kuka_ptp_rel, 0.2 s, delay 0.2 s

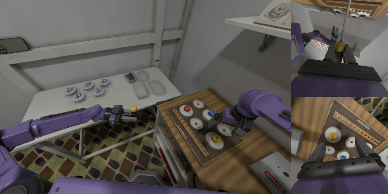R joints 127 94 64 132 -42 -123 105, 358 -351 190, 0 0 -100, 39 92 0, 94. L joints 79 74 76 122 14 -48 -103, 396 82 193, 0 -100 -6, 100 1 0, 29. Torso joints 803. Base. Head 4 48. Camera 129 6 648, 67 5 -74, 7 -100 0

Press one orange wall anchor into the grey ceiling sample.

R: PTP_REL {A1 0.00, A2 -0.06, A3 -0.01, A4 -0.01, A5 0.00, A6 0.02, A7 0.02}
L: PTP_REL {A1 -0.01, A2 0.00, A3 0.00, A4 -0.03, A5 0.03, A6 -0.05, A7 0.00}
L: GRIP(0.0)
SET_base({forward 0.0, left 0.0, turn_left 1.99})
